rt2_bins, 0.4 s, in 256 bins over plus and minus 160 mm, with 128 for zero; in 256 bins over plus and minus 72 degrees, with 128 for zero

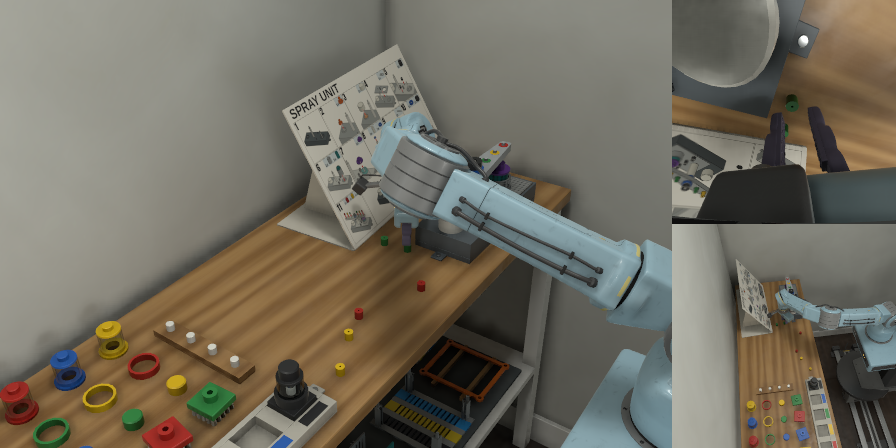R 624 -174 41, 1 -1 -100, -51 86 -2, 25. Base. Camera -19 835 807, 53 -66 -53, -79 -61 -4

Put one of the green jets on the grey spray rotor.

0 128 128 111 128 128 128 167 128 128 128
